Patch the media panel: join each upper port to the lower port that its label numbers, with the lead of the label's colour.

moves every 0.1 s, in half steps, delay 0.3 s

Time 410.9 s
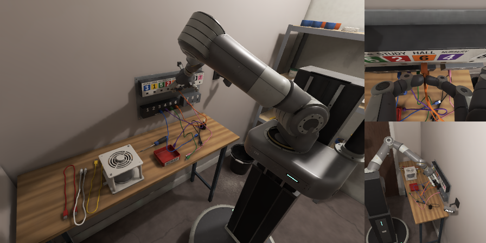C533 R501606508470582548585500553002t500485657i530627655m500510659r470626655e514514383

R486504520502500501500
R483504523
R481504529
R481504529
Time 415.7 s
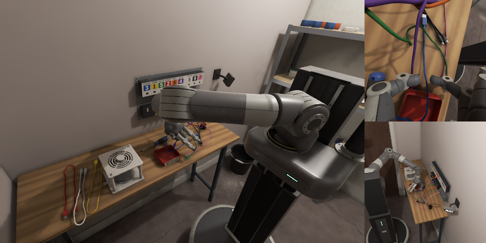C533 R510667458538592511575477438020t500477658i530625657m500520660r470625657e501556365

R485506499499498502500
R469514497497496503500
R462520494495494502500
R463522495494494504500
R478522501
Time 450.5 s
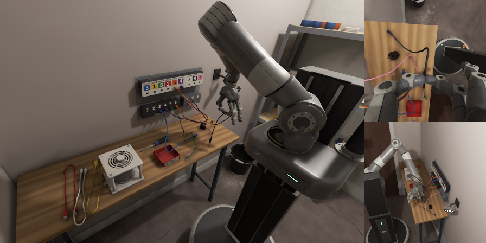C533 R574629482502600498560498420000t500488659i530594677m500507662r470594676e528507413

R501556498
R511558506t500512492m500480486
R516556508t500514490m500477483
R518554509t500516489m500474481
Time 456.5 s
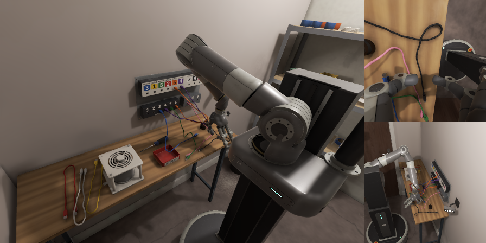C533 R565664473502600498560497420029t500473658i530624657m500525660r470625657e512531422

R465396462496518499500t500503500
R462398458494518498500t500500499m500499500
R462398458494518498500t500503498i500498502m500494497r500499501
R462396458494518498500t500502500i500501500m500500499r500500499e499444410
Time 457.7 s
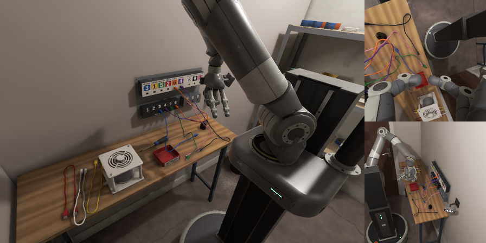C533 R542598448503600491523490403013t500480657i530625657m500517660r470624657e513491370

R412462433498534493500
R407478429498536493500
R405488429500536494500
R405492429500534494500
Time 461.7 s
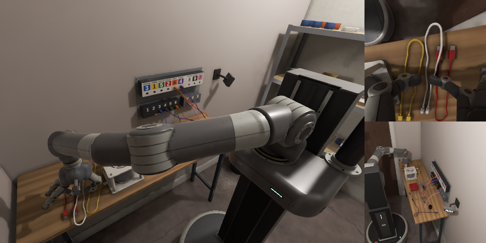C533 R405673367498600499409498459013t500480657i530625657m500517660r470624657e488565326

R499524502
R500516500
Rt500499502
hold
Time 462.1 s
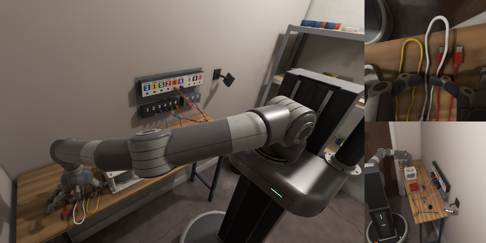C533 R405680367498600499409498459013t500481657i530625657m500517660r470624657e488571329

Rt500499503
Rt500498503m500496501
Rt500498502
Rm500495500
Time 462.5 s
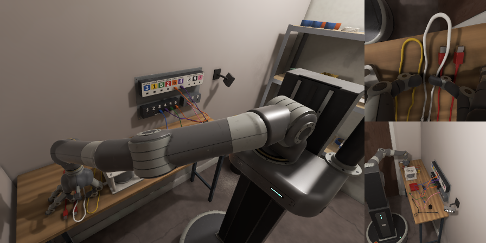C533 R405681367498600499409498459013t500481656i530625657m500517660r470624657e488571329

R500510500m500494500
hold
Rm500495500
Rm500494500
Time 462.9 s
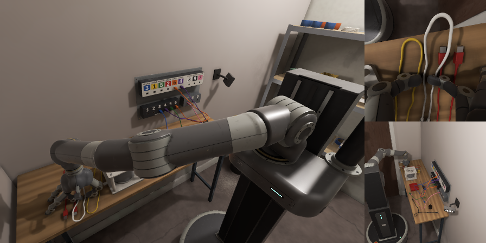C533 R405681367498600499409498459010t500480656i530625657m500514660r470624657e488571329

hold
Rm500494500
Rt500500502m500499499
Rt500505499i500497503m500492494r500497502
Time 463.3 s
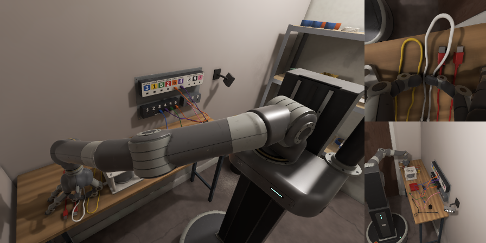C533 R405681367498600499409498459005t500480656i530625657m500509661r470624657e488571329

Rt500503502i500501500m500497500r500500499
Rt500503500i500499501m500495497r500500501
Rt500510497i500496503m500485491r500497503
Rt500517491i500493506m500475480r500495504
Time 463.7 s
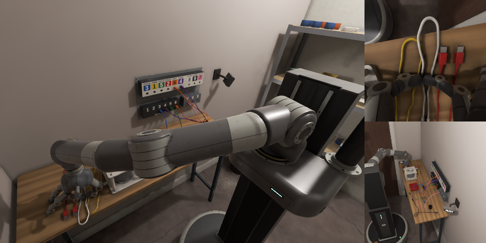C533 R405681367498600499409498459000t500482655i530624658m500503658r470623658e488571329

R498506499t500519489i500492506m500472477r500492506
R496488500t500520489i500494504r500492506
R496466500i500495504m500471476r500492506
R497448501t500520488i500498501r500492505
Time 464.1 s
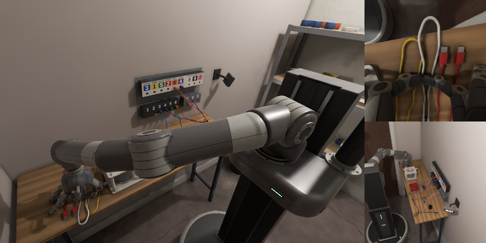C533 R405681367498600499409498459000t500482656i530616664m500503659r470619661e488571329

R499440502t500520488i500501499m500470475r500492505
R498438506t500521487i500501499m500470474r500492505
R497436508r500492505
R495432507r500492504
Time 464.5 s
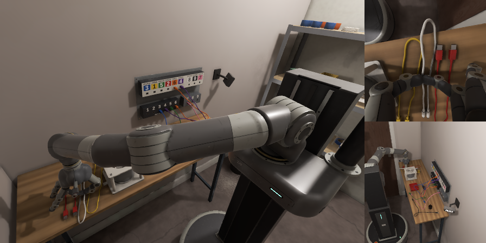C533 R404672367497600499409497459000t500484657i530606671m500503660r470610668e488566328

R497430508r500492504
R495426509r500493503
R495426509e500464504
R496426511e502464505
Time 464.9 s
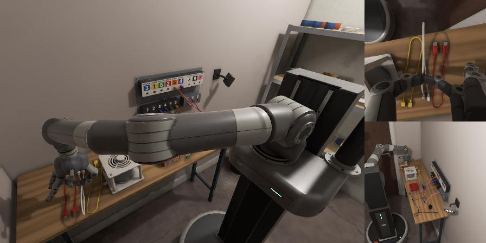C533 R404658369497600499409497459000t500485658i530603673m500503661r470600673e488557327

R496428511r500499501e501464509
R494426511e503464510
R494426511
R496426511500500500500
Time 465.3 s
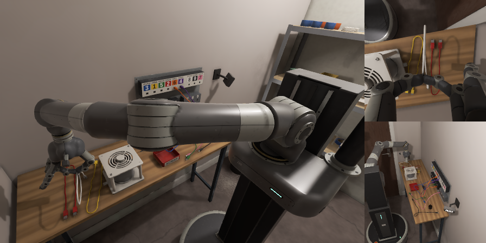C533 R403641371497600499409497459000t500485658i530603673m500503661r470595676e489548327

R496428511499500502500
R494430511497502503500
R494432511497502503500
R494432511499500504500
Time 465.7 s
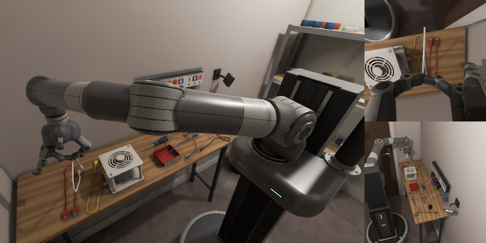C533 R401625373497600499409497459000t500485658i530603673m500503661r470595676e490540329

R494432511498500506500
R494434511495502507500
R496436511495502507500
R495436513495502507500t500520486m500469472
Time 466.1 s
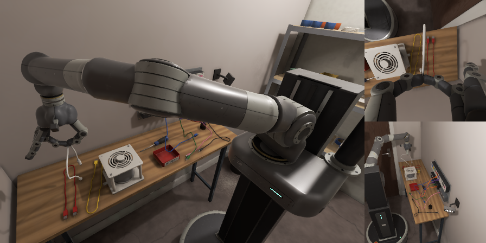C533 R400610376494600497409493460000t500485658i530603673m500503661r470595676e491531332

R496434511495502507500
R494434511495502507500
R494436511498502506500
R494442511498502506500
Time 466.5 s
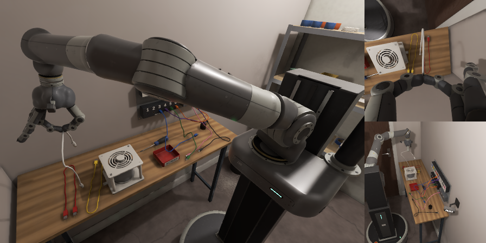C533 R399595378488599494409487462000t500485658i530603673m500503661r470595676e494523335

R497452508496502505500
R499472504
hold
R498500499
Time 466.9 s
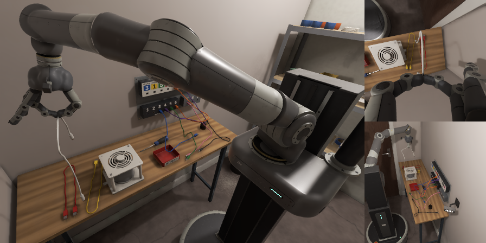C533 R397581380483598492409481464000t500485658i530603673m500504662r470595676e496517339

hold
hold
R506472502499500504500
R509446503498502506500
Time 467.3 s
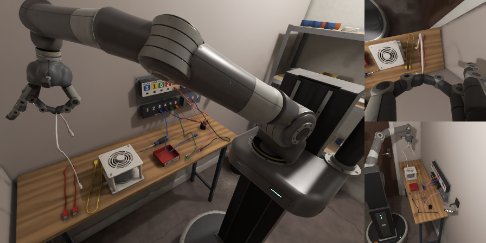C533 R397579381483598491409481464000t500485658i530603673m500504662r470595676e496515340

R518426504496504505500e519468501
R523422508496504505500
R531426516497506503500
R546432526498510499500
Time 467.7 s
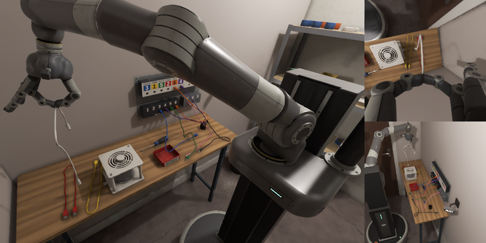C533 R398571381480597490409478465000t500485658i530603673m500504662r470595676e498512340

R562442535500514496500
R571456543501516492500
R579470546502516490500
R581478551502518490500
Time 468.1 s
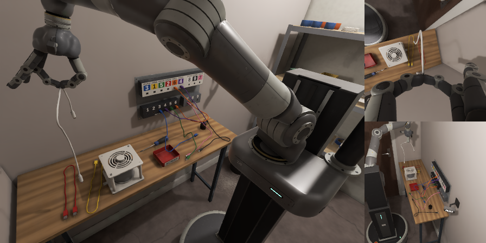C533 R407555386478597490407475471000t500485658i530603673m500504662r470595676e504503340

R585486553502518490500
R586496555502520488500
R587502558505522487500
R587506558505522487500e510494491
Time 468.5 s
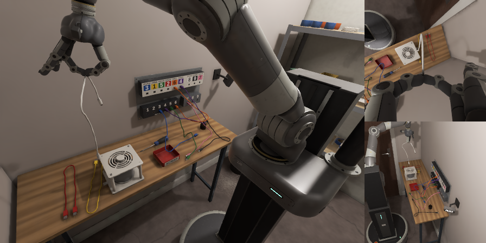C533 R424549396482598493403481484000t500485658i530603673m500504662r470595676e512495339

R587506558504520489500
R586508557502520488500
R584512556502520490500
R581518553503520492500
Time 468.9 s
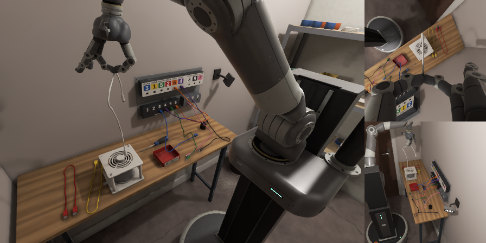C533 R444549409490599498401490500000t500486658i530603673m500504662r470595676e516491337

R578522550503518492500
R573524546502516494500
R569528545501516496500
R568530542501514498500
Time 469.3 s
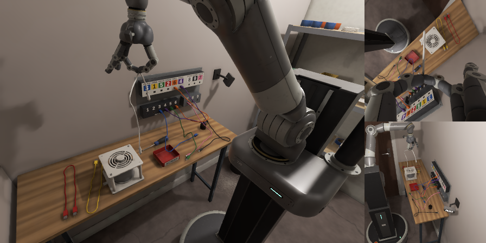C533 R463553421495600500401495515000t500486658i530603673m500504662r470595676e518489337

R566532539500514500500e486510508
R565532539500514500500
R564532541501514498500
R564534541501514498500
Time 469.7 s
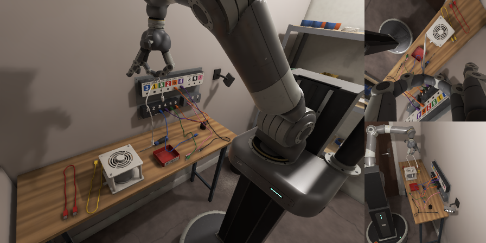C533 R479559431497600500404497526000t500486658i530603673m500504662r470595676e517490339

R564534541501514498500
R565532539500514500500
R565532539502514501500
R566532541503514499500
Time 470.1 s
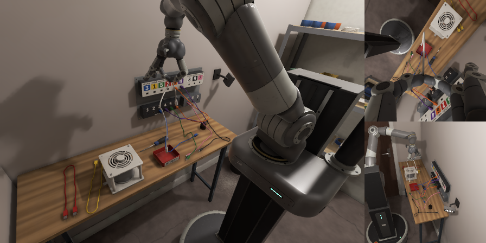C533 R493567440497600500407498537000t500486658i530603673m500504662r470595676e514492342

R563532538501514498500
R557534536501512498500
R552534532500508500500
R545532527500506500500
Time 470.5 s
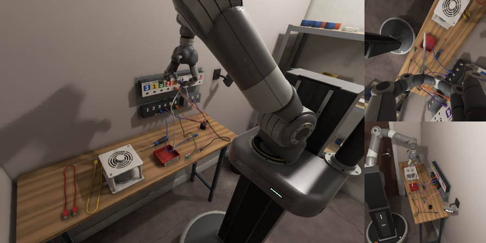C533 R507574449498600501412497547000t500486658i530603673m500504662r470595676e511493349

R540532525503506499500
R535532521503504499500
R534530519
R536528518500502500500
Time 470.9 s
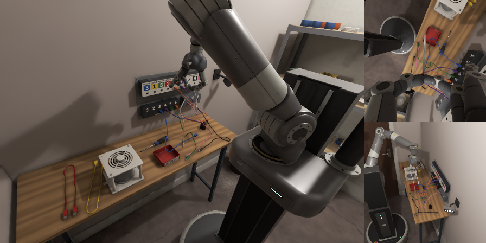C533 R519582456498600501415498552000t500486658i530603673m500504662r470595676e508495358

R543528516
R552526515500502500500
R560524511e495512532
R564522511e496510533
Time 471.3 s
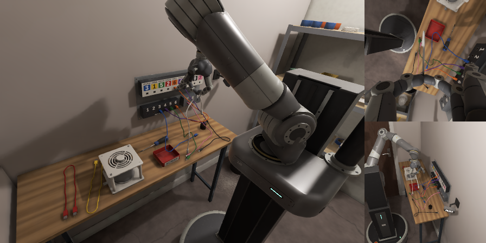C533 R527589460498600501416498554000t500486658i530603673m500504662r470595676e507497365

R565522509
R565522509
R565524513503498499500
R563524519503496499500
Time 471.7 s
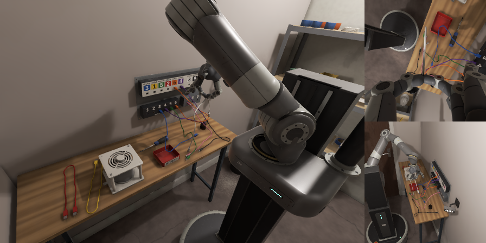C533 R540594463498600501416498554000t500486658i530603673m500504662r470595676e506499373

R559528524500494500500
R557532532500492500500
R555534537501488498500
R551534540501486498500
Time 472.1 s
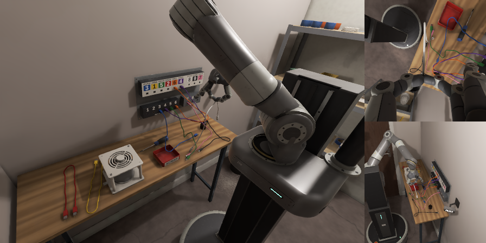C533 R554600466497600501415497552000t500486658i530603673m500504662r470595676e508500383

R549534541500486500500
R548534543502486501500e518530566
R548536543503486499500
R546536543503484499500
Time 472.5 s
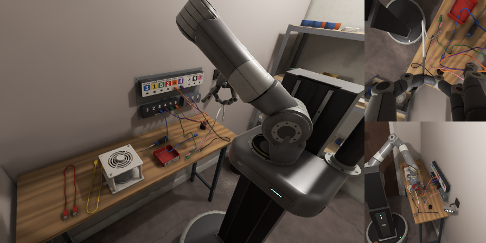C533 R566608475498600500410498544000t500486658i530603673m500504662r470595676e512504398

R541536545502480501500
R536536547502476501500
R524536549502472501500
R514536550502468501500
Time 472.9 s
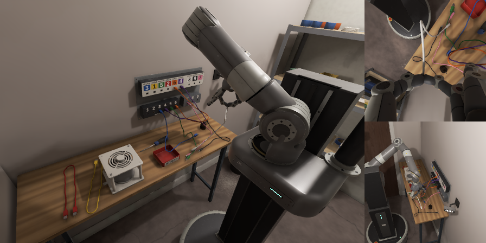C533 R576616484497600500406497533000t500486658i530603673m500504662r470595676e517510413

R508534548502466501500
R506534547501466503500
R506534547501466503500
R504534546501468503500
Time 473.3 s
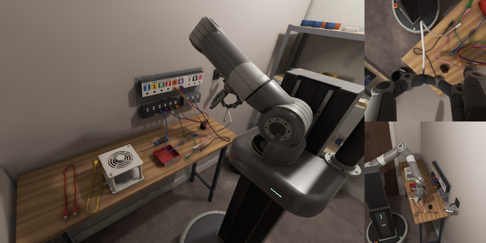C533 R581624495497600500401497510000t500486658i530603673m500504662r470595676e523517425

R501536543501472503500
R498534540502478501500
R493532536502484501500
R491532531501490503500
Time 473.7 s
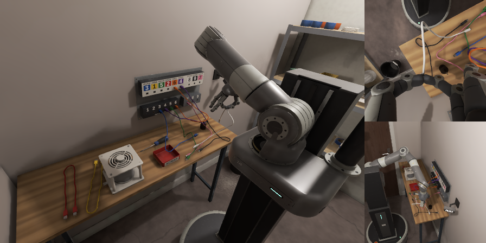C533 R582632506495600498401495485000t500486658i530603673m500504662r470595676e529525434

R493534525501492503500
R496538516501494503500
R501542498500496504500
R506546479
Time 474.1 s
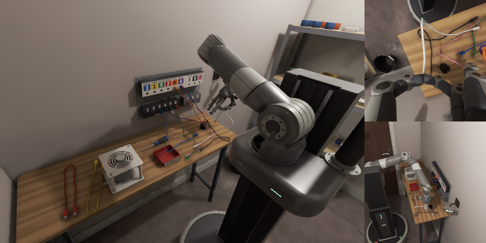C533 R581640513494600497404493473000t500486658i530603673m500504662r470595676e534532439

R509546469500500504500
R509544471
R506526483499500502500
hold
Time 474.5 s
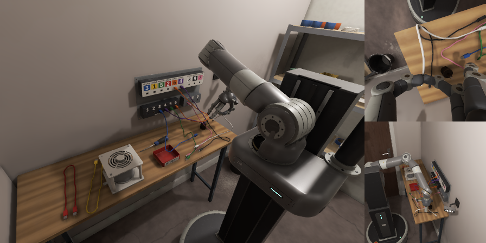C533 R581649512491600497405491471000t500486658i530603673m500504662r470595676e535537442

hold
hold
R504518489499500502500
R508538477e497520503
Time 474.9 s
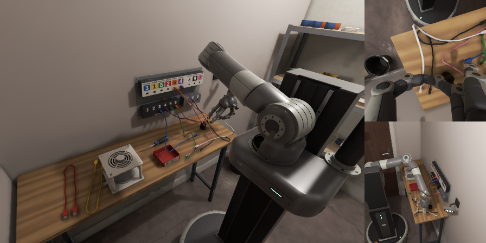C533 R582654509490599497405489471000t500486658i530603673m500504662r470595676e536539442

R510544474499500502500e497522503
R508540473499500502500e499520504
R507538475
R508538477
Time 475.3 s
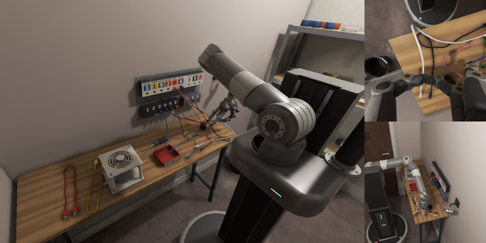C533 R583659506489599496405488471000t500486658i530603673m500504662r470595676e535541443

R506538477499500502500
R506536479
R508536477
R508536477
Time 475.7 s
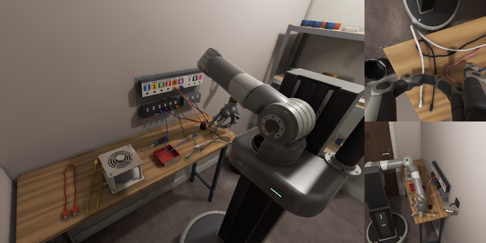C533 R585668500488599496405487471000t500486658i530603673m500504662r470595676e535545444

R506534479
R504532482
R502520488
hold
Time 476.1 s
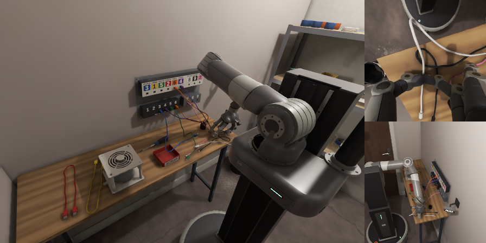C533 R587676496487599496405487471000t500486658i530603673m500504662r470595676e536549445

Rt500518488
R500500500500500500500
hold
Ri500504498m500470473
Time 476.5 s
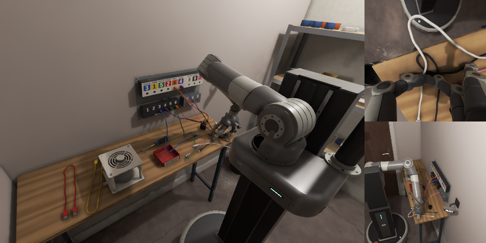C533 R587680494487599496405486471000t500487656i530603673m500503661r470595676e536552445

Rt500511493m500479481r500506497
Rt500496498i500512492m500502493r500519490
Rt500485503i500516488m500521498r500522486
Rt500482505i500513490m500525500r500521485
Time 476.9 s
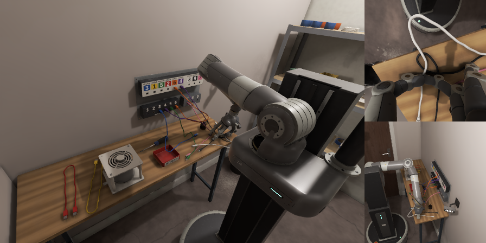C533 R587680494487599496405486471000t500487656i530604673m500503661r470595676e536552445

Rt500484504r500513489
Rt500488502i500505496m500510501r500512490
Rt500490501i500505496
Rt500492501i500505496r500505496
